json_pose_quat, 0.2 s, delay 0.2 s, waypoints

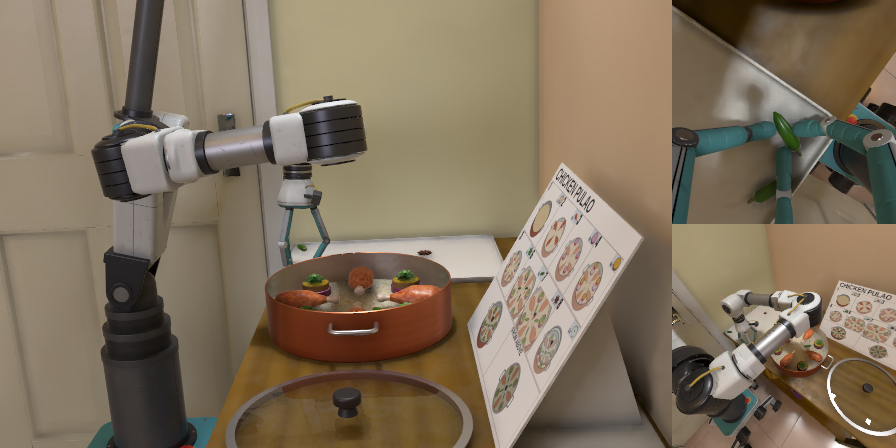R 354 15 18, -6 -13 -99, -100 -6 7, 19, tips 0 -15 199, 14 8 200, -14 8 199. Base. Camera 564 -1601 549, -7 96 -25, 100 6 -7
{"arm": {"position": [0.354, 0.015, 0.018], "rotation": [0.068, 0.728, -0.682, 0.022], "gripper": 0.019, "thumb": [0.000, -0.015, 0.199], "index": [0.014, 0.008, 0.200], "middle": [-0.014, 0.008, 0.199]}, "base": [0.000, 0.000, 0.000]}

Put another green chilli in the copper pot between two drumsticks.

{"arm": {"position": [0.355, 0.016, 0.020], "rotation": [0.063, 0.730, -0.681, 0.018], "gripper": 0.023, "thumb": [0.000, -0.018, 0.200], "index": [0.015, 0.009, 0.200], "middle": [-0.017, 0.009, 0.200]}, "base": [0.000, 0.001, 0.000]}
